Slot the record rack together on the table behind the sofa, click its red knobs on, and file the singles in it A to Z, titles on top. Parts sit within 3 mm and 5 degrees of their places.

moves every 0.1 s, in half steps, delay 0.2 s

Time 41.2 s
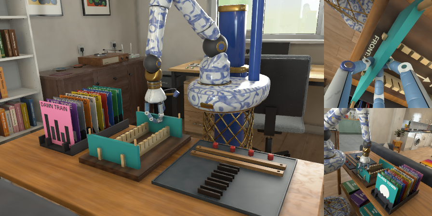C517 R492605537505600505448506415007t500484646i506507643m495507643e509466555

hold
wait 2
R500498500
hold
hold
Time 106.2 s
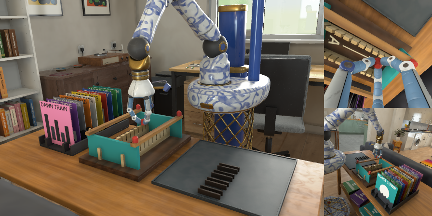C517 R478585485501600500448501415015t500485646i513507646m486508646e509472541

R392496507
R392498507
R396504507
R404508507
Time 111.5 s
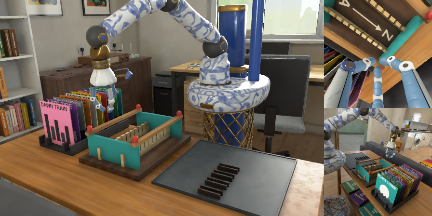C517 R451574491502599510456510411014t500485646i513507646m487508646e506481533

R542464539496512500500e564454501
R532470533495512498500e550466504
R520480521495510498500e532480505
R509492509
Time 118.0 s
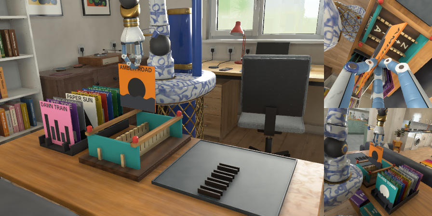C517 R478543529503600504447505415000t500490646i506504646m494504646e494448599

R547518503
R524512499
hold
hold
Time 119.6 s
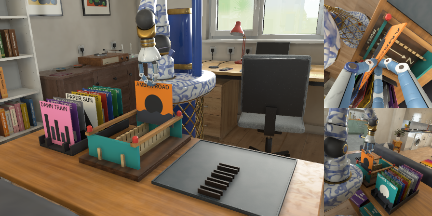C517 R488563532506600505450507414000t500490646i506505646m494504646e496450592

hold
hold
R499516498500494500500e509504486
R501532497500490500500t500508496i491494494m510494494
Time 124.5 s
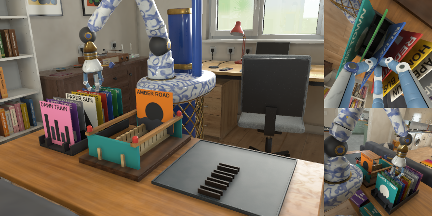C517 R420576568503600505447506415006t500489647i509505647m490506647e473456583

Rt500504498i496497498m503498497
Rt500509497i491494496m507495495
R502484499t500513494i486491492m512493491
R505454497i486491492m513492491
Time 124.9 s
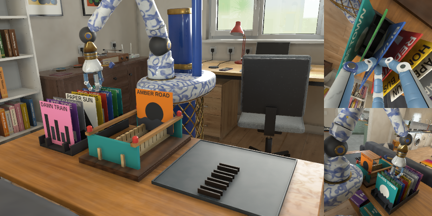C517 R420576568503600505447506415003t500488647i508505646m493505647e473456583

R513428491
R526410484
R542408473i488492492
R557416463
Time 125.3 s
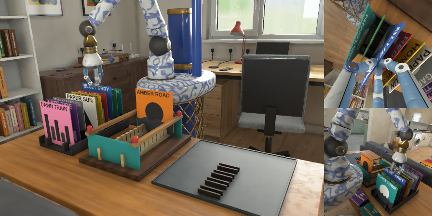C517 R422565566503600505447506415000t500490647i506504646m494504646e480451592

R569430455501500497500
R578446447
R586460444
R589470442
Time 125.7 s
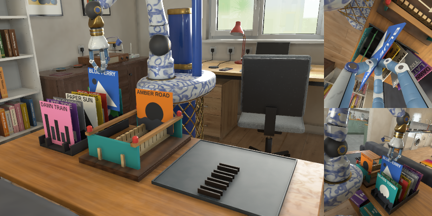C517 R433549560502600505447506415000t500490647i506504646m494504646e487448602

R591480441499500498500
R593488440
R593496440
R594504439
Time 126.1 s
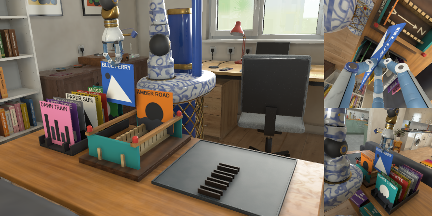C517 R452542547502600506447506415000t500490647i506504646m494504646e490447607

R593510440
R587514443
R574520452
R555522467
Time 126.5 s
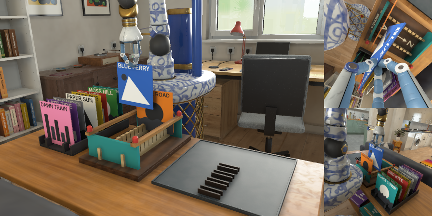C517 R472542534502600506447506415000t500490647i506504646m494504646e493447602

R531518481
R511508492
hold
R500500500499500498500
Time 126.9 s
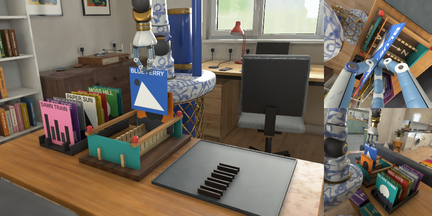C517 R485547527502600506447506415000t500490647i506504646m494504646e495449596

hold
hold
R498506501501498497500
R498512501500498496500
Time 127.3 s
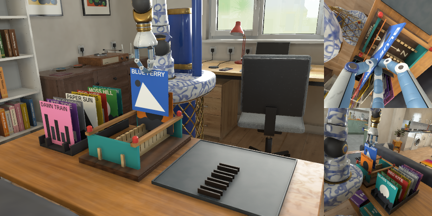C517 R485547526503600505447506415000t500490647i506504646m494504646e495449595

R500512500
R500512500499500498500
R501536502
R500562500
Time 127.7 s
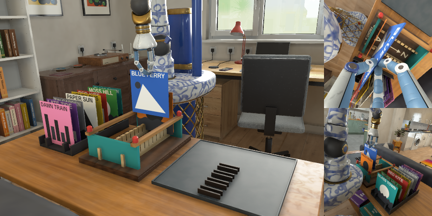C517 R485549526505600505448507415000t500490647i506504646m494504646e495449594

R500560500
R500544500
R501532502
R500524500
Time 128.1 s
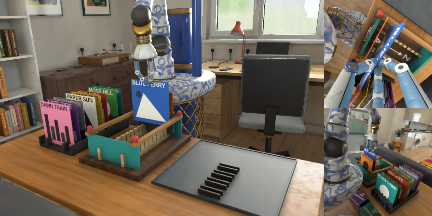C517 R485561526506600506448508415000t500490647i506504646m494504646e495451587

R500514500
hold
hold
hold
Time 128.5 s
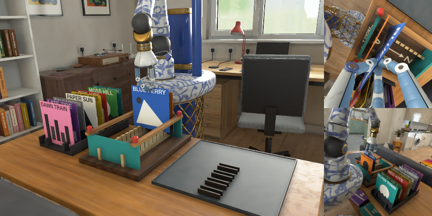C517 R485565526506600505448508415000t500490647i506504646m494504646e495452585

R499516498500494500500
R499532498500490500500t500509496i491494494m509494494
R501528497t500503499i497498498m503498498
R500512500t500499500i501500500m499500500
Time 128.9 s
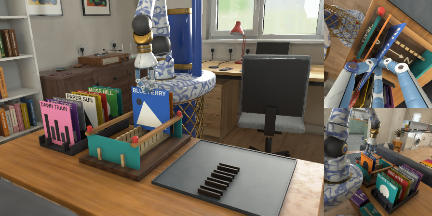C517 R485568526506600505451508413000t500490647i506504646m494504646e495452584

R500504500t500499500i501500500m499501500
Rt500498500i502501500m498501500
Rt500498500i502501500
Rt500497499i503501500m498501500
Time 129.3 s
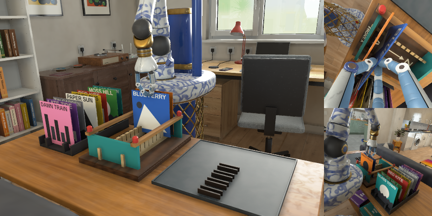C517 R485571526506600506452508413004t500488647i507506646m492505646e495453582

hold
Ri503501500m498501500
R500496500t500498500i504502500m496502500
R500494500i504502500
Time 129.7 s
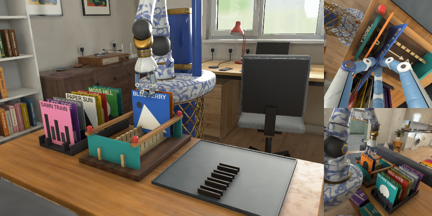C517 R485571526506600505452508413009t500485646i509506646m490506646e495453582

R500490500
R500484500
R500468500m499500500
R497454504
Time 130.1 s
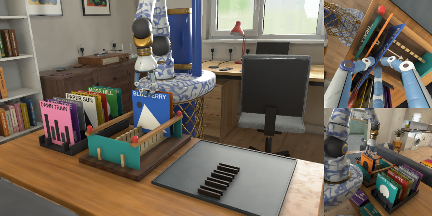C517 R485568526506600505452507413016t500484646i513508646m487508646e495453583

R481460512
R462474522
R440486536
R425494542i501500500
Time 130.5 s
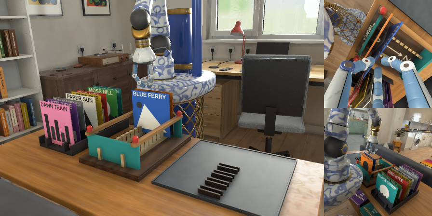C517 R482561528506600505452507412016t500484646i513509646m486508646e494451588

R411502520t500503498i497497498m504498498
R401510493501500502500t500501500i500499500m500500501e482514457
R397514480502502504500t500503499i497498499m503498499
R398514479t500505498i494496497m507496497
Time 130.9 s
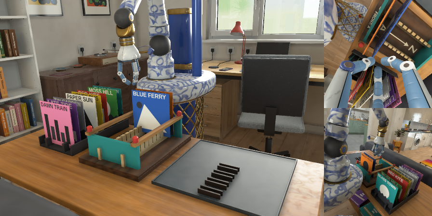C517 R465560533506600505452507413013t500485646i513507645m488507646e490450591

R398514479499502503500t500499501i501501501m499500500
R398514477499502503500
R398514479499502503500
R397514480
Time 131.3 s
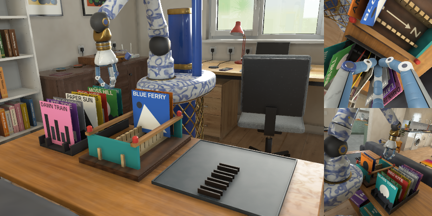C517 R440564528505600506451508413010t500486646i511507645m489506645e481457576

R396514478499502503500
R398514479
R398514479499502503500
R398512479
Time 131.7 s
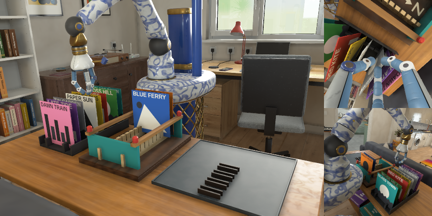C517 R417567523505600506450508414014t500485647i513508646m487507646e469467567

R403512479497502504500
R410512480
R428510484
R451508488
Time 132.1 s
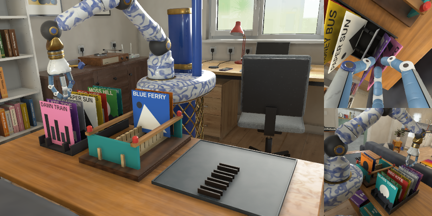C517 R396569519504600506448507415015t500485647i513508646m487507646e455480561

R474504493
hold
hold
hold
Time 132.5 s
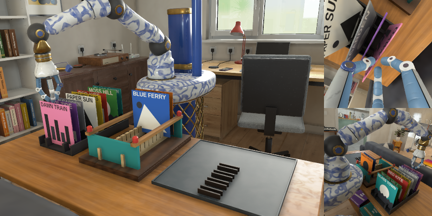C517 R389571517504600505448506415015t500485647i513508646m487507646e450486560

hold
hold
R500514500500502500500
R500528500t500503500i498499500m502499500
R502528499501502502500t500505500i496498500m504498500
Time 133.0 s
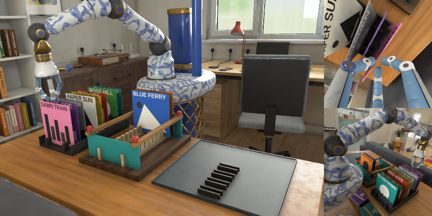C517 R389571517503600505448506415015t500485647i513508646m487507646e450486560

R502518499t500505500
R500508500t500505500i496497500m504498500
Rt500501500i496497500m504498500
Ri500499500m504497500
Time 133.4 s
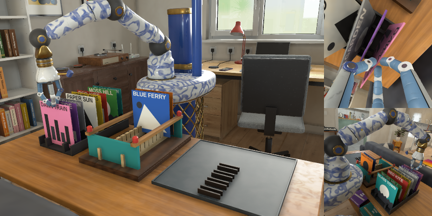C517 R389576517503600505447506415008t500488647i511506646m490506646e450487559

Ri501500500m504497500
Rm505497499
Rt500506497i494496497m505497497
R500496500t500510495i488493494m509494493
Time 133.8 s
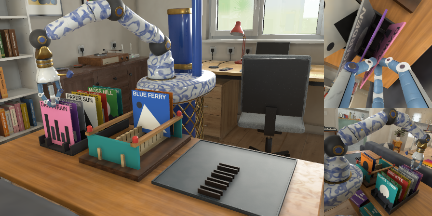C517 R389576517503600505447506415005t500488647i510506647m493505647e450487559

R504470498t500513493i485491491m512492490
R507440496i487492492
R516416492m511492492
R527406483
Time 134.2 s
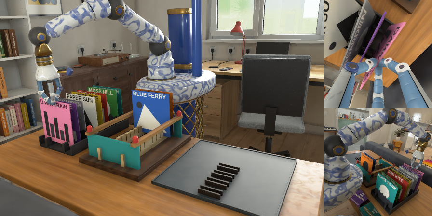C517 R390570517503600505447506415000t500490646i507504646m495504646e451485560

R542406473
R554414465
R564430459
R575444454
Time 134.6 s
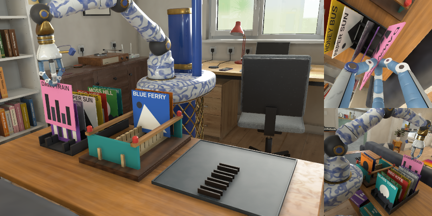C517 R398550511502600505447505415000t500490646i506504646m495504646e457478561

R584456449e544488486
R587466447499500498500e544492481
R589478446
R590488452
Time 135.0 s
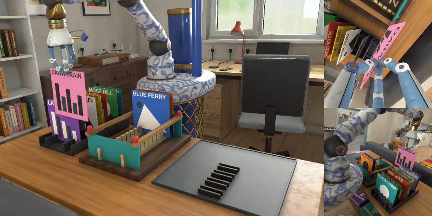C517 R414541502502600505447506415000t500490646i506504646m495504646e465475560

R595494479
R599498511
R597502539
R592504551
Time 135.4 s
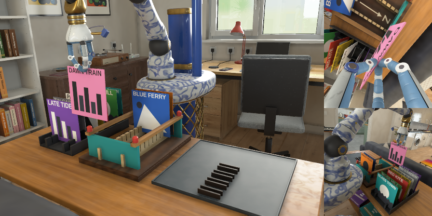C517 R434538495502600505447505415000t500490646i506504646m495504646e475471559

R591504556
R590506559m511493493
R591508561
R589510557
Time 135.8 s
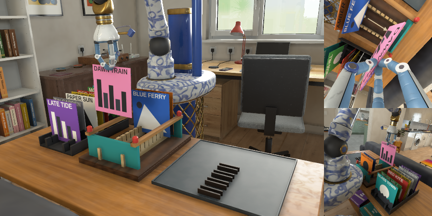C517 R455539506502600504447505415000t500490646i506504646m495504646e488459572

R586514552
R581520541501500497500
R563524525
R540524511
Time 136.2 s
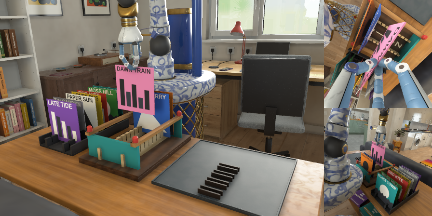C517 R474543518502600504447505415000t500490646i506504646m495505646e494451587

R520516503
R505506502
hold
hold
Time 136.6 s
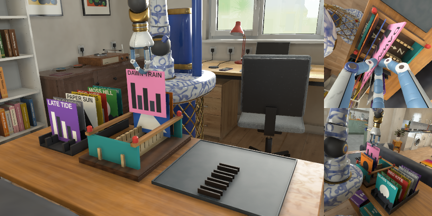C517 R482547521503600505447505415000t500490646i506504646m495505646e496450590

R499508498501500497500
R497522499
R497546499501500497500
R500564500
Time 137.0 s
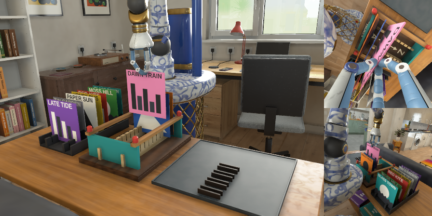C517 R482548521504600505447506415000t500490646i506504646m495505646e495450590

R501560502
R500544500
R500532500m512494493
R500524500
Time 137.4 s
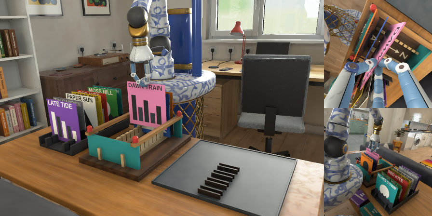C517 R481562521505600506447507415000t500490646i506504646m495505646e495453582

R501512502m511492492
hold
hold
Ri488492492
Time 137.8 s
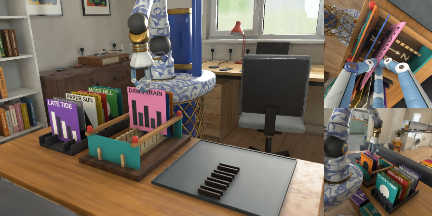C517 R482565521505600505447507415000t500490646i506505646m495505646e495454581

R499502498
R499516498500496500500
R501530497500490500500t500509496i491494494m509494494
R501528497t500503498i497498498m503498498
R500514500t500499500i501500500m499500500
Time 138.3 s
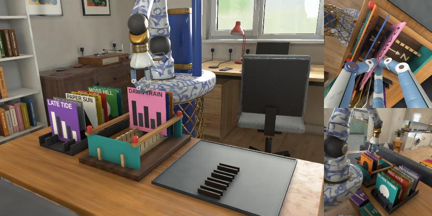C517 R482567521505600505448507415000t500490646i506504646m495505646e495454580

Rt500499500i501500500m499501500
R500502500t500498500i502501500m498501500
Rt500498500i502501500m498501500
Rt500498500i503501500
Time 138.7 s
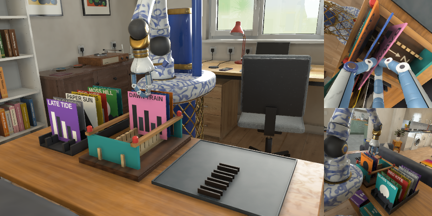C517 R482570520505600505451507413004t500488647i508506646m493505646e495455577

Ri502501500
Rt500498500i503501500m497502500
R500496500i503502500m495502500
R498494501t500498500i503501501
R498490501
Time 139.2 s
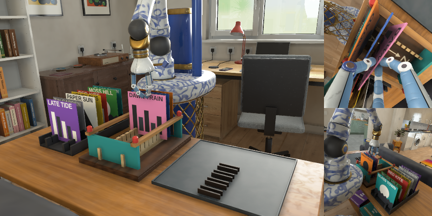C517 R482571520505600505451507413009t500486647i510507646m491506646e495456577

R500486500m498500501
R500468500i501500500
R496452502
R481458512
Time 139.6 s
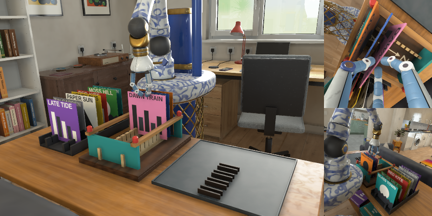C517 R482568520505600505451507413015t500484647i513508647m487508646e495454580

R465474523
R442488535
R426494548
R429502562
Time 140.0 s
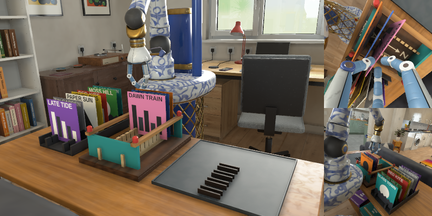C517 R476560524505600505451507413016t500484647i514508647m486508647e493452586

R441510572501502502500
R445514576
R444516577
R444516579501502502500
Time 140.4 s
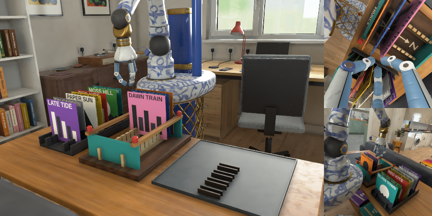C517 R463561536505600505451507413016t500484647i514508647m486508647e490450591

R446514578
R444514577
R444514577503502501500
R445514576
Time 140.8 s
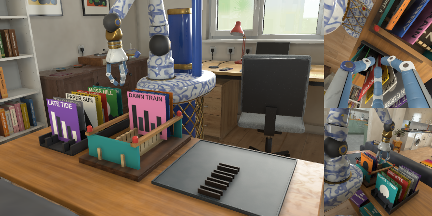C517 R449565555505600504450506414016t500484647i514508647m486508647e487449598

R445514576502502504500
R446514574
R451512566
R462510552e487504489
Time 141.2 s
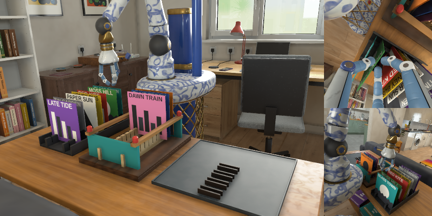C517 R437568572504600505448506415016t500484647i514508647m486508647e483449600

R473506535501502502500
R487502518
hold
R500500500
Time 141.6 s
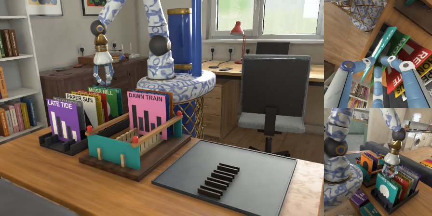C517 R430570581504600505448506415016t500484647i514508647m486508647e481449599

hold
hold
hold
R498518501
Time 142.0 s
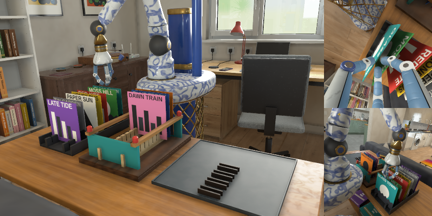C517 R429570582503600505447506415016t500484647i514508647m486508647e481449599

R496534502t500503500i498499500m503498500
R496530500t500505500i496498500m505497500
R500520500t500505500
Rt500505500i496497500m505497500
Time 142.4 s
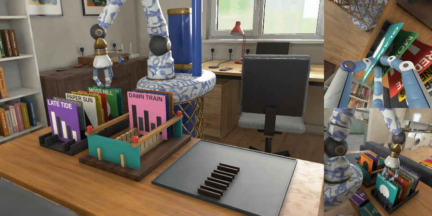C517 R429574582504600505447506415014t500485647i513508647m487507647e479450595

R500502500i495497500m505497500
Rt500500499m506497500
Rt500503498i497498498m504497497
Rt500508496i493495495m508494494
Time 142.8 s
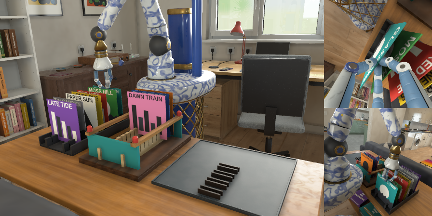C517 R429576582503600505448506415004t500489647i509505647m492505648e477451593

Rt500513494i489493492m511492491
R500494500i488493492m513492491
R504472498t500512494
R507444496
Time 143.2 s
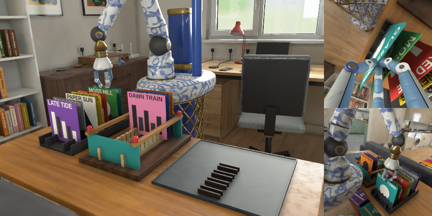C517 R429576582503600505448506415001t500490646i507505646m495505646e477451594

R516420492
R522406486i489492492m512491491
R530404480
R539406475
